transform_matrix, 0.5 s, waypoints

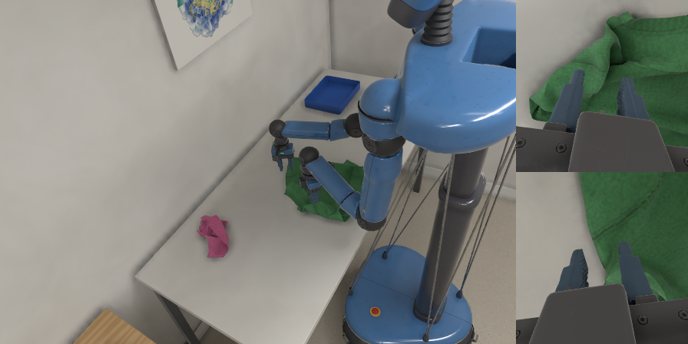R 591 -27 873, -5 -2 -100, -90 -44 5, 36. L 394 91 882, 0 0 -100, 71 -71 1, 39. Base. Camera -182 1037 2086, 49 -55 -68, -83 -54 -16
right matrix: 0.438 -0.898 -0.046 0.591 -0.899 -0.437 -0.023 -0.027 0.001 0.052 -0.999 0.873; gripper: 0.036
left matrix: 0.709 0.705 0.003 0.394 0.705 -0.709 -0.004 0.091 -0.001 0.005 -1.000 0.882; gripper: 0.039
base: 0.000 0.000 0.000

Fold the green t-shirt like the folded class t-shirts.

right matrix: 0.438 -0.898 -0.047 0.586 -0.899 -0.437 -0.023 -0.027 0.001 0.052 -0.999 0.814
left matrix: 0.709 0.705 -0.004 0.399 0.705 -0.709 0.003 0.094 0.000 -0.005 -1.000 0.835
